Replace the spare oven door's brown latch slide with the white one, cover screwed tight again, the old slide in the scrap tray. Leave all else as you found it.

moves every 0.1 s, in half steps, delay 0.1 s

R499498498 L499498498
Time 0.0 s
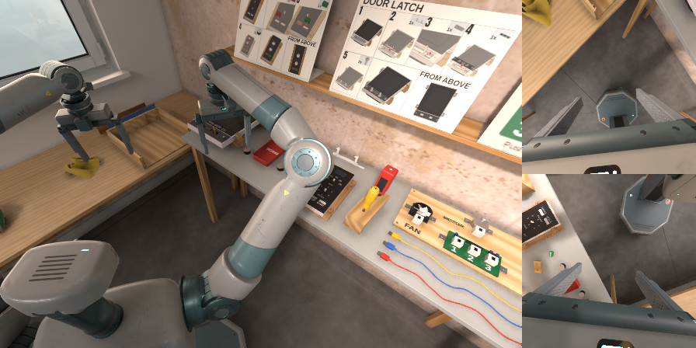C547 R475631407500600500404500471128e531593349 L376636402500600500596500529128e336586328

hold
R499498502504502499500
R504500509511504499500
R507500521519508497500
R512498530528512496500e508492471
R515494542538514496500e511488460
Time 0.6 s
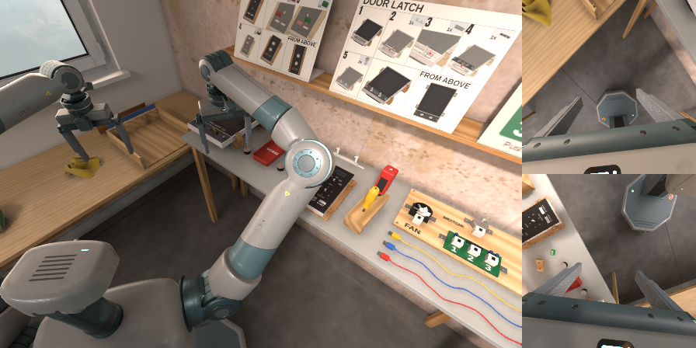C547 R476631408500600504404502473128e532593348 L376636402500600500596500529128e336586328

R521488552547516497500e516488451
R523480558555516497500e520490443
R528470564563514497500e524492436
R528458564569510499500e529494427
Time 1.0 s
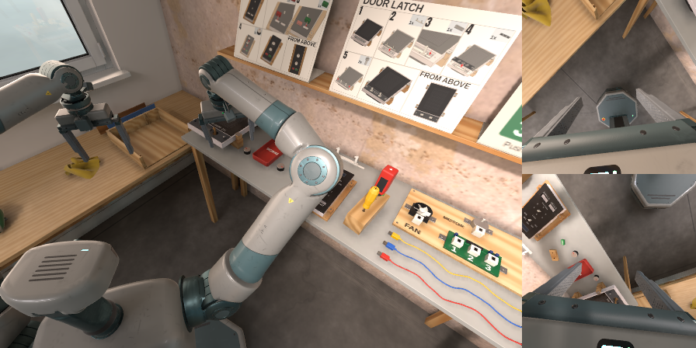C547 R479630416504596528402509483128e534591341 L376636402500600500596500529128e336586328

R526446561573506500500e531496419
R520434555577500501500e532500416
R510424544577492501500e535506412
R498418529577484501500e536512408
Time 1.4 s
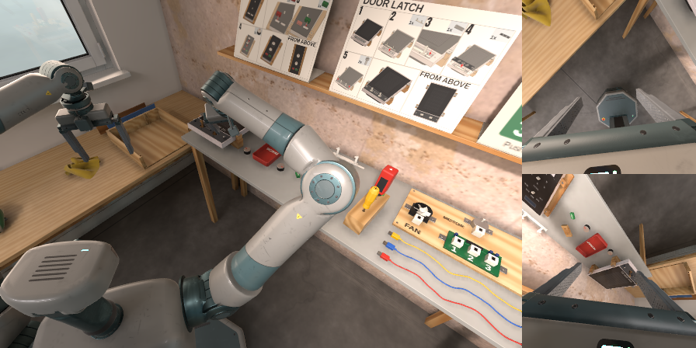C547 R483623427506578562401514493128e539590328 L376636402500600500596500529128e336586328

R494418513572474495500e537516406
R499422502568464482500e534518403
R510432494560458465500e528518402
R518444486555458451500e523520403
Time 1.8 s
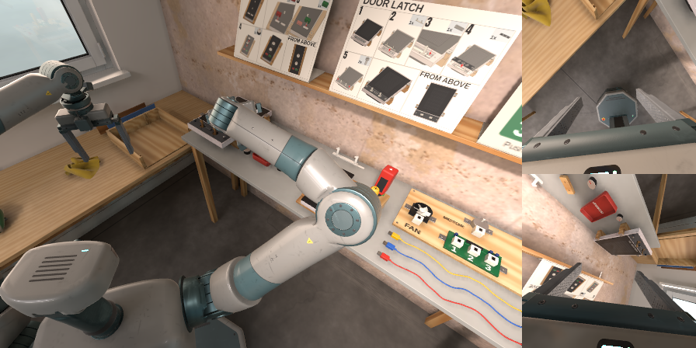C547 R484610432498547588403520487128e545592313 L376636402500600500596500529128e336586329

R524458475549460445500e521522404
R522474465543462444500e518524407
R519488455538466446500e517526411
R514500450533468449500e515528419
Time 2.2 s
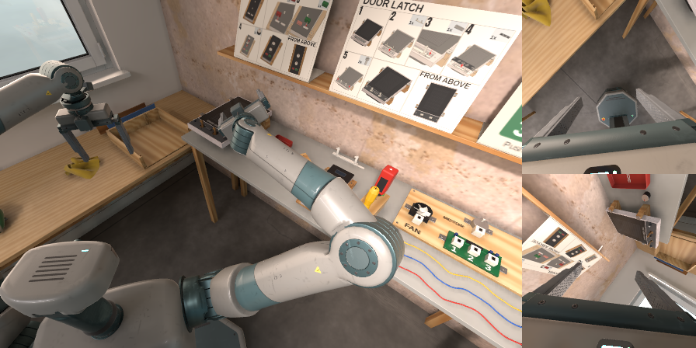C547 R487603429485521597417551476128e549595297 L376636402500600500596500529128e336586329

R508510448528470454500e512530427
R504516449522474458500e510530436
R502520451519476464500e508528444
R498522456514480471500e507524454
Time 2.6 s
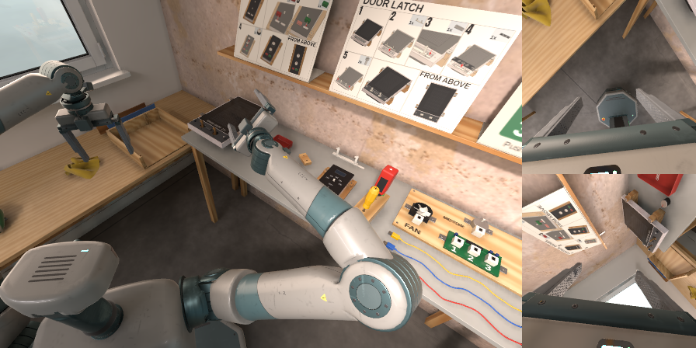C547 R490604421473510596439575475128e551601284 L376636402500600500596500529128e336586329

R498520462513484477500e505518462
R498516470509488484500e503512474
R498510479505492489500e501508484
Re500504492
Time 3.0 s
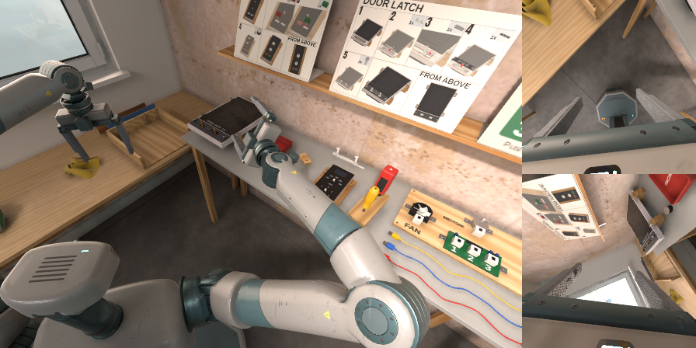C547 R490607415464507593454585476128e552604277 L376636402500600500596500529128e336586329

hold
hold
hold
R499498498
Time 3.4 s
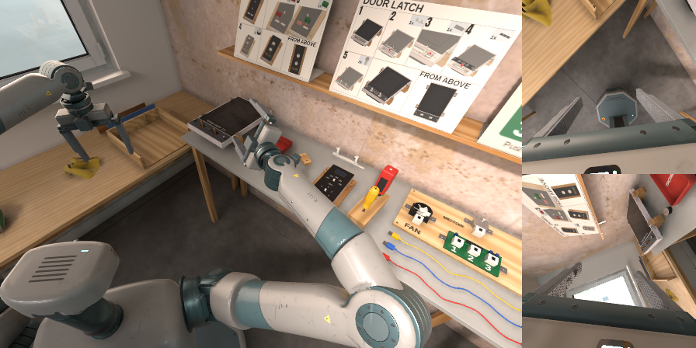C547 R490608414463507592456587476128e552605275 L376636402500600500596500529128e336586329

hold
R497496495
hold
hold
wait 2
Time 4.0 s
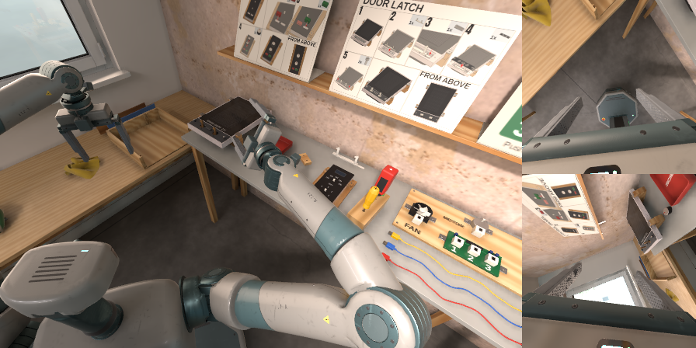C547 R490608414463507593456587476128e552605275 L376636402500600500596500529128e336586329

hold
R490494497504496495500
R470488496508490486500
R441478496516478471500
R407470490527464456500
R376466482538452440500
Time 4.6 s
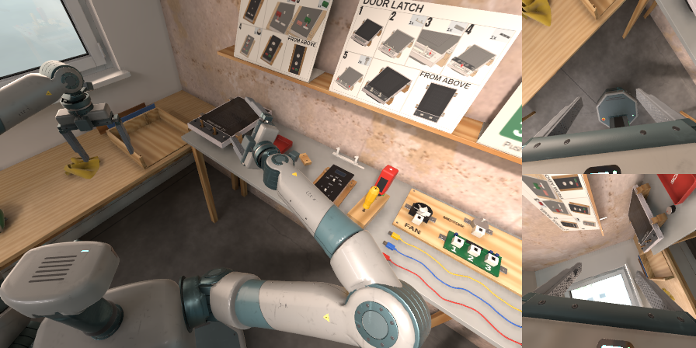C547 R486607414459506591463590477128e552604277 L376636402500600500596500529128e336586329

R351466468550440427500
R337474452563430418500
R332488434573420412500e514492597
R342506418582414409500e514496604
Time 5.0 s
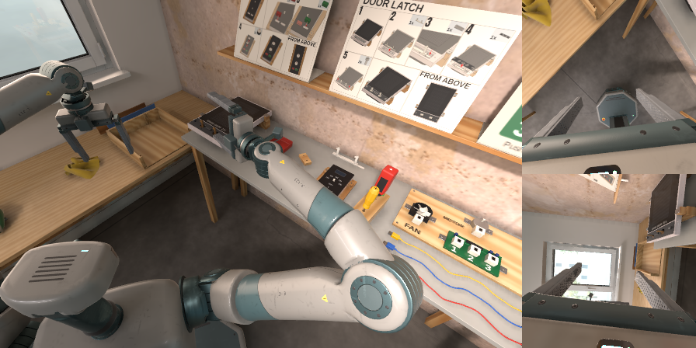C547 R464602410435506576505600496128e552600286 L376636402500600500596500529128e336586329

R360524406590410411500e511500607
R384540403592408416500
R415552405593410422500
R445558416588414431500
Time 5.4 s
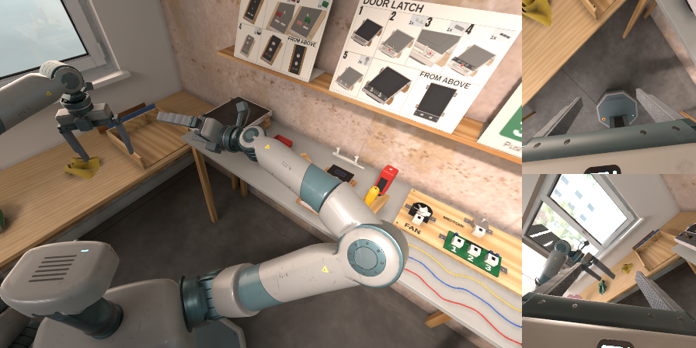C547 R440604397411517543540575552128e553599302 L376636402500600500596500529128e336586329

R472560430581420440500
R492558446572430450500
R505552462561440459500e508520569
R510542474549452468500e507518556
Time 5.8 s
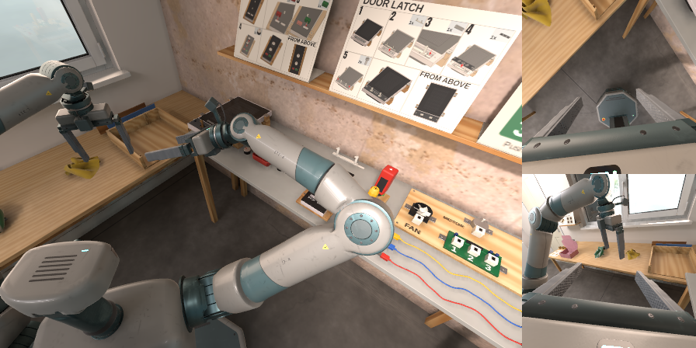C547 R433614385408538514525526593128e554601316 L376636402500600500596500529128e336586329

R509530482533466478500e503512542
R507516490520480487500e501506525
Re501502513
hold
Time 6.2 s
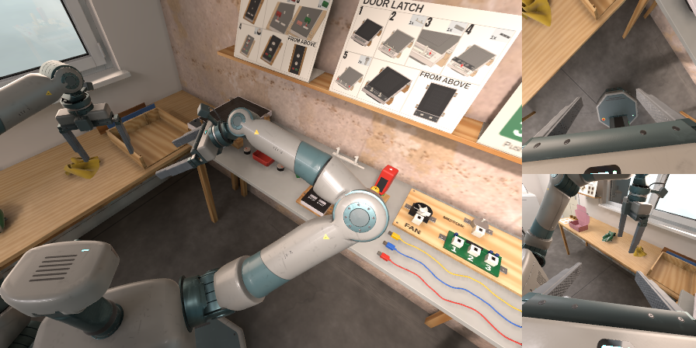C547 R435620382413549504505501600128e555604323 L376636402500600500596500529128e336586329

R499500496
hold
hold
L486500506500490500460
L477500514500482500460
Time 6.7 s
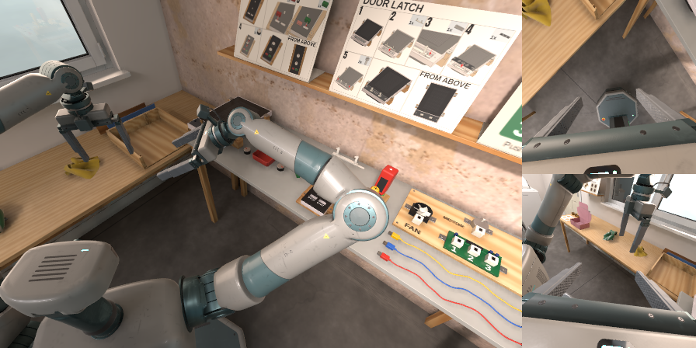C547 R435620381413549503504500600128e555604323 L376636402500600500596500529128e336586329

L477500514500482500475
hold
hold
hold
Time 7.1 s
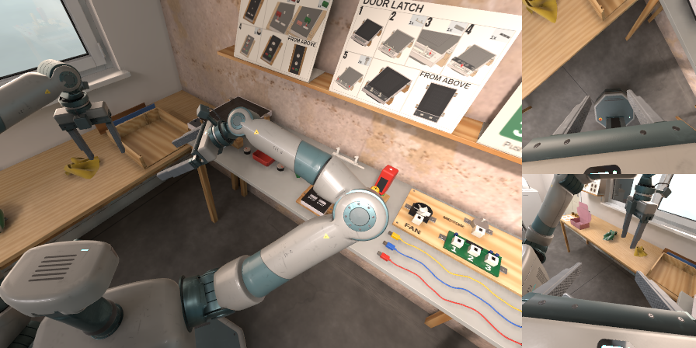C547 R435620381413549503504500600128e555604323 L373636404500600500593500537085e336587330

hold
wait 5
L497498495
hold
hold
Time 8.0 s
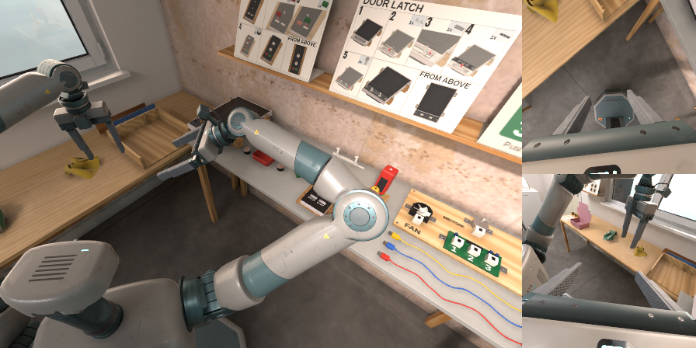C547 R435620381413549503504500600128e555604323 L373636404500600500593500537085e336587330

L497498495
hold
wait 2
B501499498
B502496492
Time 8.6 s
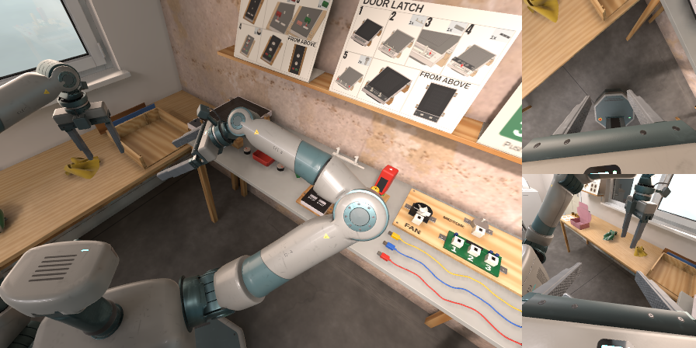C547 R435620381413549503504500600128e555604323 L372636404500600500593500537085e336587329

B505492484
L502498499 B508487475
B511483466
B513479458
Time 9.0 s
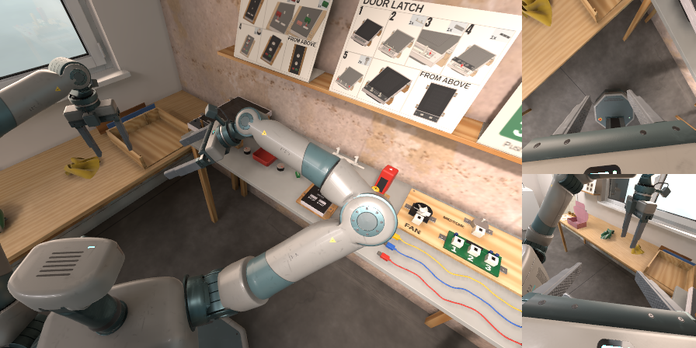C547 R442620383413550507508500600128e560604320 L381636409500600500594500533085e341587336

B515475451
B516471444
B518468438
B519465432
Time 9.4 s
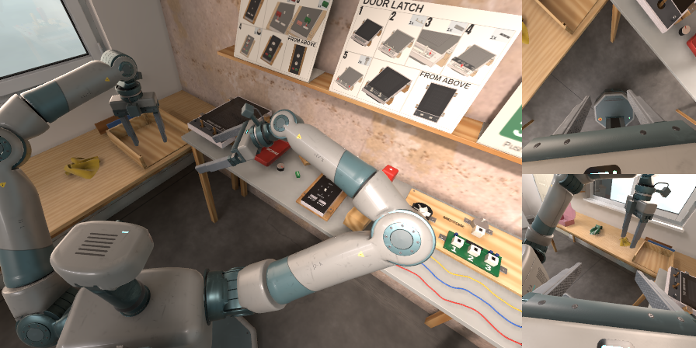C547 R466620388415549520523500597128e574604309 L409636422500600500598500519085e360587356

B521462427
B522460424
B523459421
B523458418
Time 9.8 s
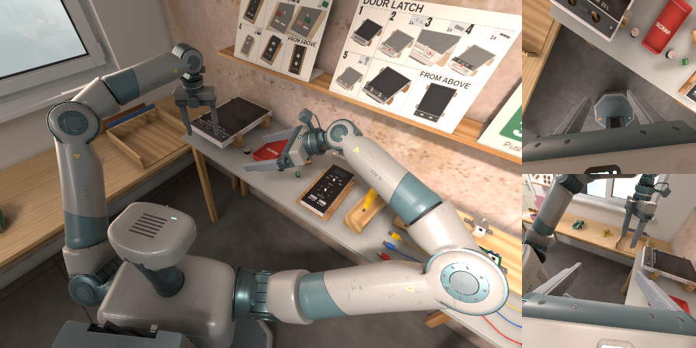C547 R504620389421549537543500590128e592604288 L456636434500600500600500498085e393587380

B523458417
B523457418
B523457418
B522459420
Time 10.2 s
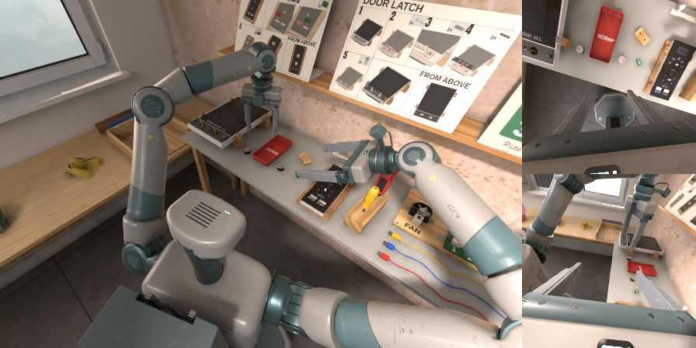C547 R546620379433549555564500577128e606604260 L510636435500600500596500473085e436587398

B521461423
B521462426
B520464431
B518467436
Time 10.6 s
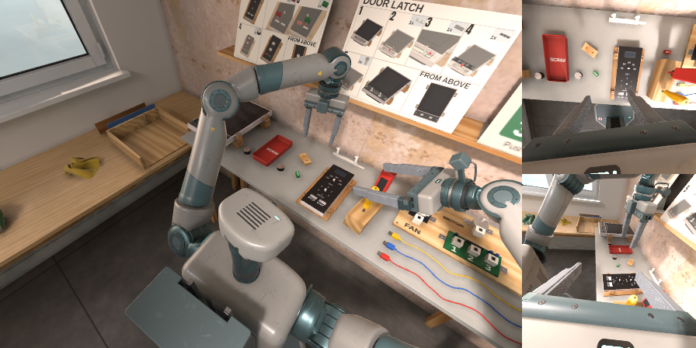C547 R582620361448549570580500560128e613604231 L561636424500600500587500451085e479587405

B517471442
B515474449
B513478457
B511482465
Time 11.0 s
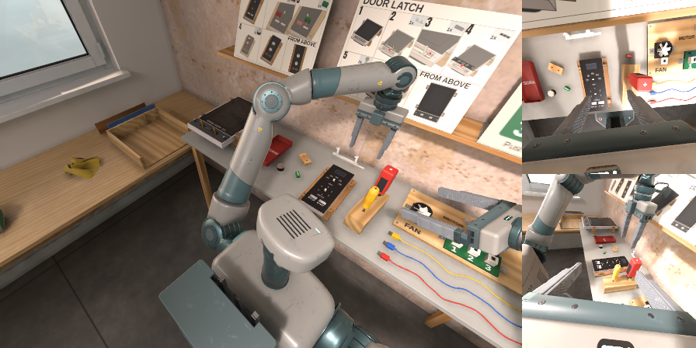C547 R607620342461549578589500545128e614604208 L596636407499600500577500437085e513587403

B508487472
B506491481
B503495490
hold
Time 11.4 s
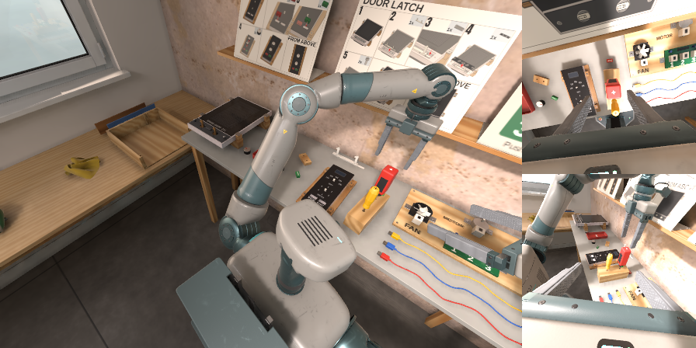C547 R617621331468549581593500537128e612604198 L612636397499600500572500430085e529587401

hold
hold
hold
hold
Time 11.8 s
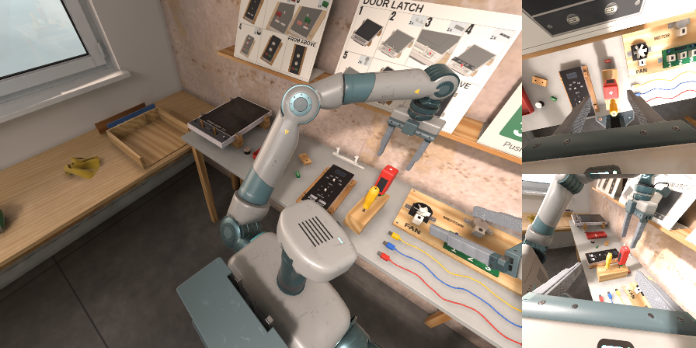C547 R617620330468549581593500537128e612604197 L613636397500600500571500430085e530587400

hold
R499502496498498499500 L496498501
R501506488496492499500
R508512477494486498500e513504506
